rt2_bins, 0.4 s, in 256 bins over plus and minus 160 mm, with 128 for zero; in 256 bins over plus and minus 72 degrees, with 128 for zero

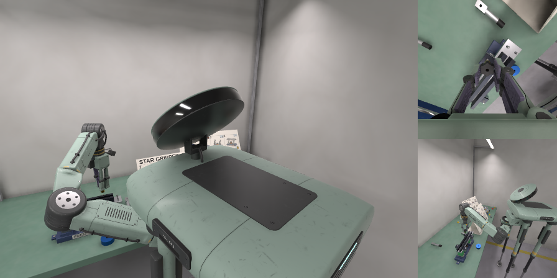R 669 120 1046, 1 0 -100, -95 -31 -1, 26. Base. Camera -287 359 1580, 69 -64 -33, -67 -74 3

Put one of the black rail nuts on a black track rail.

0 128 128 122 128 128 128 255 128 128 128
